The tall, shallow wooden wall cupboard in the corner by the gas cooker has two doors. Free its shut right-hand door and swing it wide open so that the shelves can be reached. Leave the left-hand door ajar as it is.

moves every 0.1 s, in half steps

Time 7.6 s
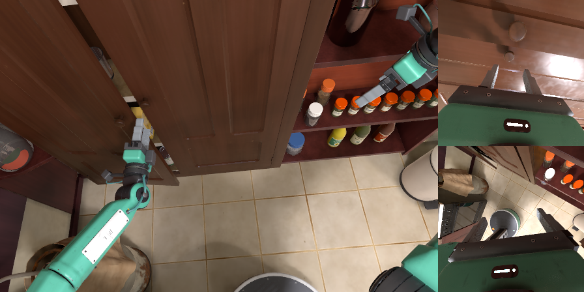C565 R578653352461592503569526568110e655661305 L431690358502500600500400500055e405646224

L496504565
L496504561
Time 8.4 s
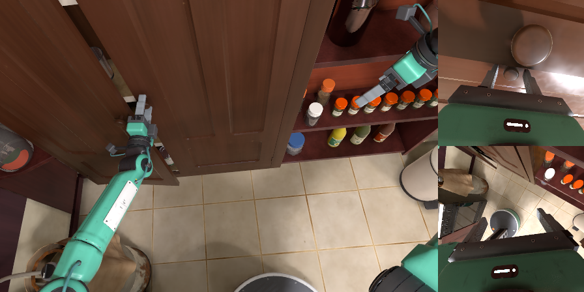C565 R578653352461592503569526568110e655661305 L430692378502500600500400500055e414657237

hold
L499496496500500500460
L499498496500500500460
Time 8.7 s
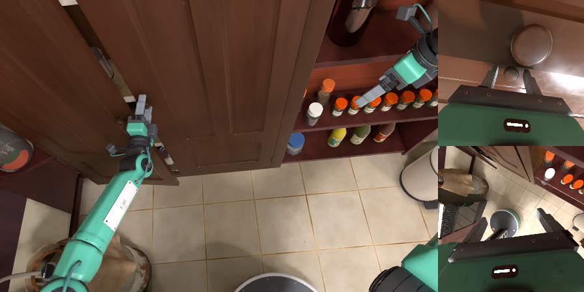C565 R578653352461592503569526568110e655661305 L430692378502500600500400500055e414656237

L501498497500500500460
hold
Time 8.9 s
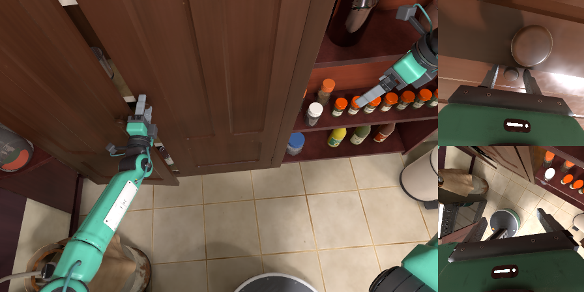C565 R578653352461592503569526568110e655661305 L430692378502501600500400500055e414657237

hold
L499496496502500499460
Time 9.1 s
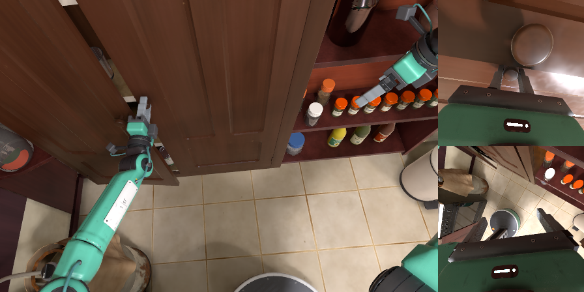C565 R578653352461592503569526568110e655661305 L430692378502500600500400500031e414656237

hold
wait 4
L500496489
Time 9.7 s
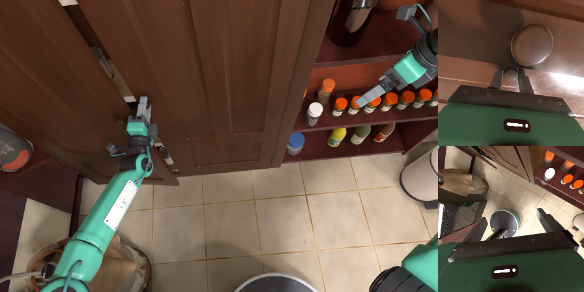C565 R578653352461592503569526568110e655661305 L430692378502500600500400500031e414657237

L502496480
L504494471502504499500
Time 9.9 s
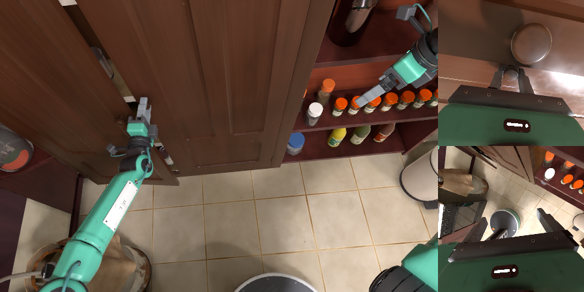C565 R578653353461592503569526568110e655661305 L430692377501500600500400500031e414656236

L509494459502506499500
L513494442500508500500
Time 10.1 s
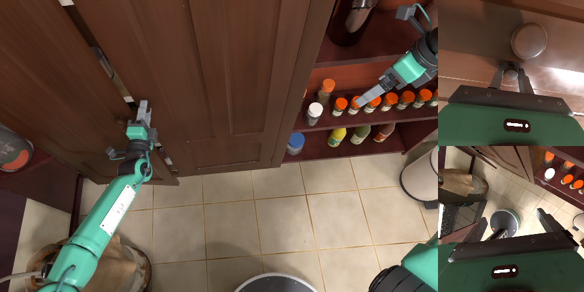C565 R578653352461592503569526568110e655661305 L431692374503500600500400500032e411655233

L519494428500510500500
L528494412500512500500e458476447
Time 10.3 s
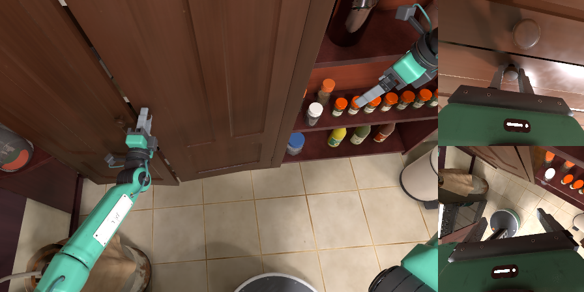C565 R578653352461592503569526568110e655661305 L432692366506500600500400500032e407652228

L536494398500514500500e458474443
L547494392502516499500
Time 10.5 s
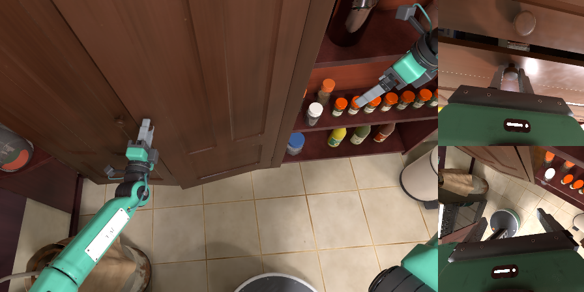C565 R578653352461592503569526568110e655661305 L435692356511500599500400500032e402649221

L552494395502516499500
L559494398500518500500
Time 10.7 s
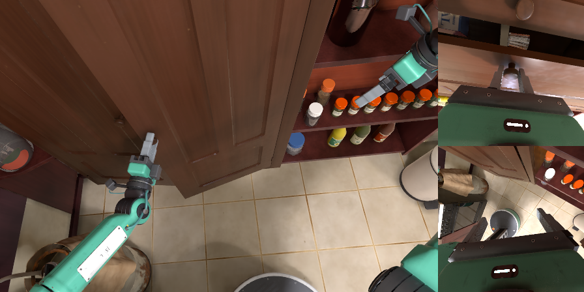C565 R578653352461592503569526568110e655661305 L440692344515500599500400500032e397647214

L565494403500518500500
L573494406500518500500e482488460
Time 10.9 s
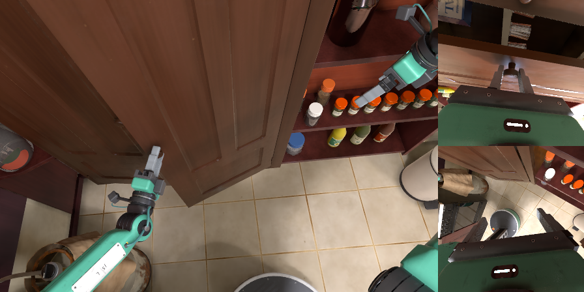C565 R578653352461592503569526568110e655661305 L444692337520500598500400500032e394646208

L578494409502518499500e486488467
L584494413502520499500
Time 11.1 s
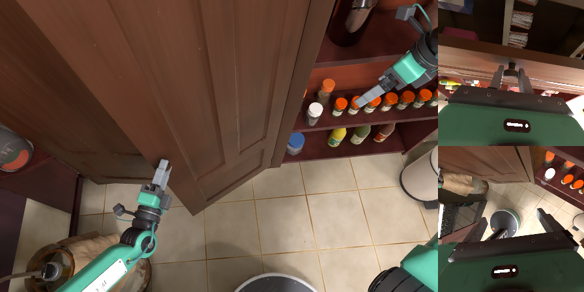C565 R578653352461592503569526568110e655662305 L450692326525500597500400500032e393644204

L589494417500520500500
L595494422500520500500
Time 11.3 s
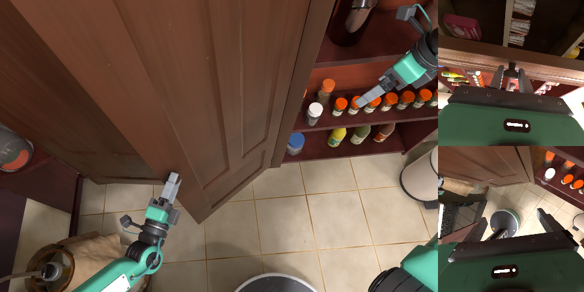C565 R578653352461592503569526568110e655662305 L458692317530500595500400500032e391643201

L599494427502520499500e505494507
L604494433502520499500e509494518
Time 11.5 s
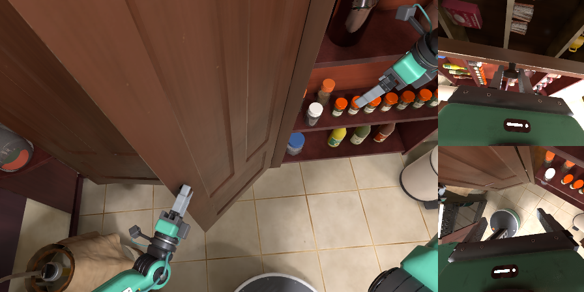C565 R578653352462592503569526568110e655661305 L469692306537500593500400500032e391642200

L606494439502520499500
L599494450500518500500
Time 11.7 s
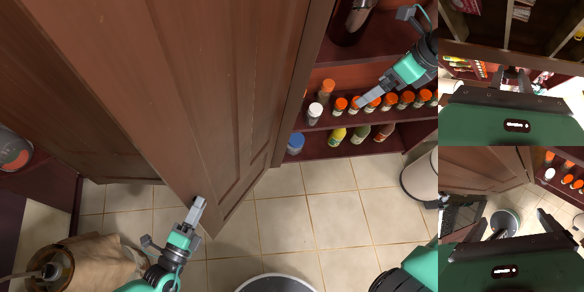C565 R578653352462592503569526568110e655661305 L479692298543500590500400500032e392642201

L590494462500516500500
L579494472502514499500
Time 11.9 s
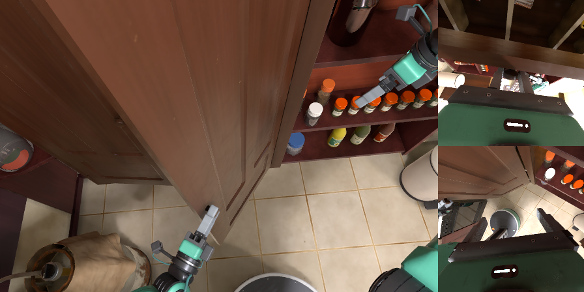C565 R578653352462592503569526568110e655661305 L487692293548501588500400501032e393642204

L569494480502512499500
L554494489502508499500e519494536
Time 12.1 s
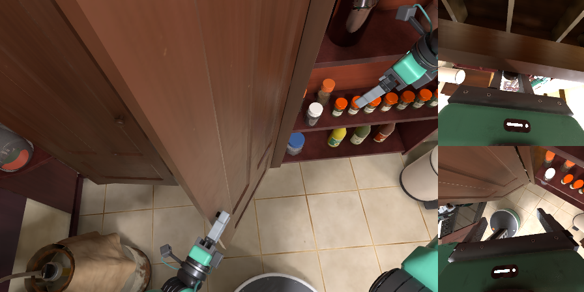C565 R578653352462592503569526568110e655661305 L493692290551501586500400501032e395642207

L541494496502506499523
L527494503
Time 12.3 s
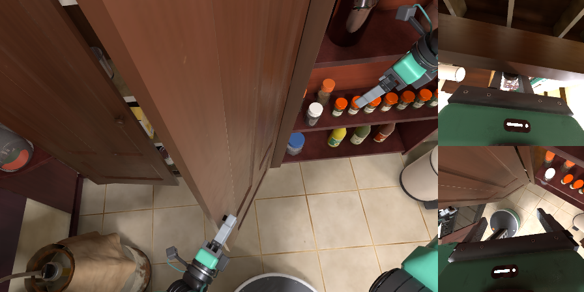C565 R578653352462592503569526568110e655661305 L497692288553500585500400500038e396641210

hold
R501498496 L503498497500502500500
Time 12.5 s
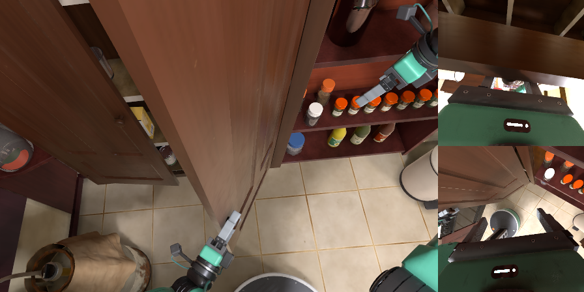C565 R579653353461592503569527568110e655661305 L499691290553500585500400500055e398641212

hold
hold
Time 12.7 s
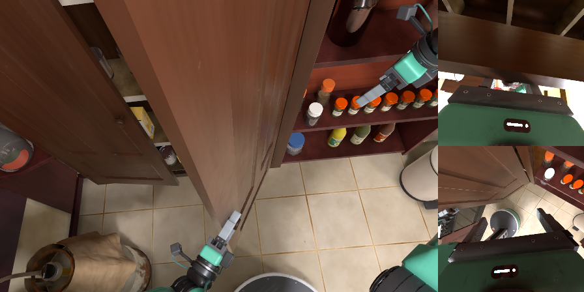C565 R579653352461592503569526568110e655661305 L499691289554500584500400500055e397641212

L499498496
hold
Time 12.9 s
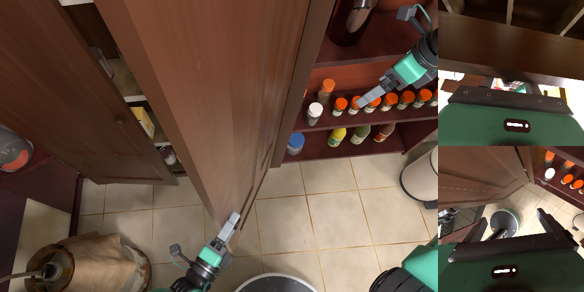C565 R578653352461592503569526568110e655661305 L499691289554500584500400500055e397641211

hold
hold
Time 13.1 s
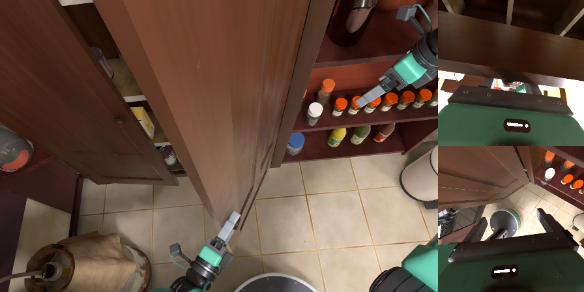C565 R578653352461592503569526568110e655661305 L499691289554500584500400500055e397641211

L501498496
hold
R499496496
hold
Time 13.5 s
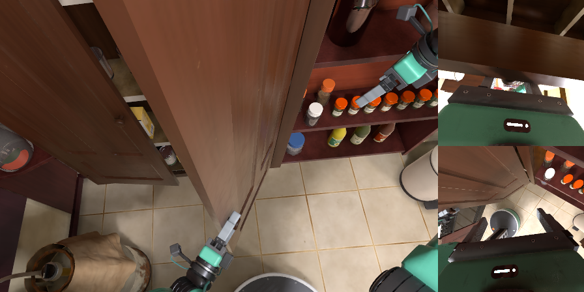C565 R578653352461592503569526568110e655661305 L499691289554500584500400500055e397641211

hold
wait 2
L491498480
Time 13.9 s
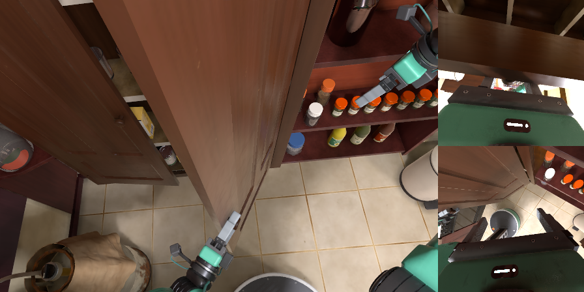C565 R578653352461592503569526568110e655661305 L499691289554500584500400500055e397641211

L483496464
L474496445
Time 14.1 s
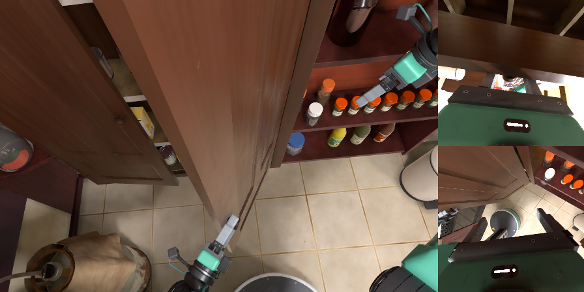C565 R578653352461592503569526568110e655661305 L498691287554500584500400500055e395641208

L467496437
L457498443e456528412
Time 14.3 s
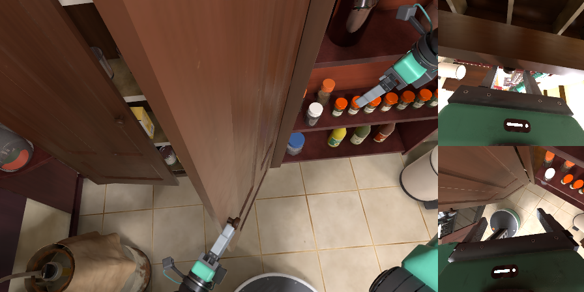C565 R578653352461592503569526568110e655661305 L494691280554500584500400500055e392642201

L447498459500500500460e456538399
L438500486500500500460e463540403
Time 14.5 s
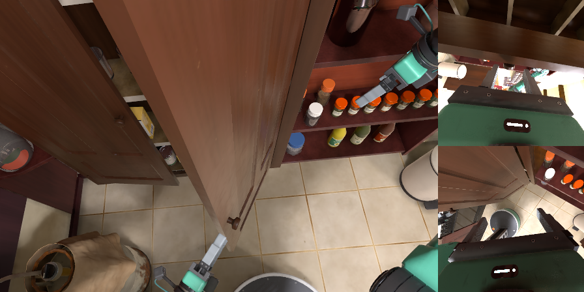C565 R578653352461592503569526568110e655661305 L490691276554500584500400500054e387646190

L436500512501500502462e472546416
L440498534e482540443
